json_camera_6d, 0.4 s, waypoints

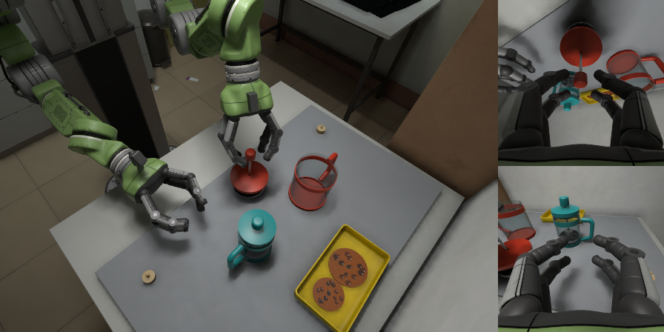R -114 92 562, 81 58 -9, -54 67 -51, 36, tips 18 -26 147, 18 26 147, -18 26 147, -18 -26 147. L 6 -25 580, 11 86 50, 94 -25 22, 36, tips 19 26 146, 18 -25 146, -18 -25 146, -18 25 146. Base. Camera 600, 4 -59 -81
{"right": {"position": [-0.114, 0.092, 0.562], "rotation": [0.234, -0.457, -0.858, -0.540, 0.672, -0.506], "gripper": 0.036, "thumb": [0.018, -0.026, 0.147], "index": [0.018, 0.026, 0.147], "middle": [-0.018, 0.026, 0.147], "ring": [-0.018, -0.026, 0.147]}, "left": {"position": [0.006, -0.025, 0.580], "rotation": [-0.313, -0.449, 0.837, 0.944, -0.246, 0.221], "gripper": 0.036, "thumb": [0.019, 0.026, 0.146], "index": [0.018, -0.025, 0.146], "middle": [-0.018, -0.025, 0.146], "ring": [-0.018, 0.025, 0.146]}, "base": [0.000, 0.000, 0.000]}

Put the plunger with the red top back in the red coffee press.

{"right": {"position": [-0.114, 0.093, 0.563], "rotation": [0.234, -0.459, -0.857, -0.537, 0.674, -0.508], "gripper": 0.036, "thumb": [0.018, -0.026, 0.147], "index": [0.018, 0.026, 0.147], "middle": [-0.018, 0.026, 0.147], "ring": [-0.018, -0.025, 0.147]}, "left": {"position": [0.007, -0.033, 0.569], "rotation": [-0.214, -0.360, 0.908, 0.973, -0.163, 0.165], "gripper": 0.034, "thumb": [0.019, 0.025, 0.147], "index": [0.018, -0.025, 0.146], "middle": [-0.018, -0.025, 0.146], "ring": [-0.018, 0.025, 0.146]}, "base": [0.000, 0.000, 0.000]}
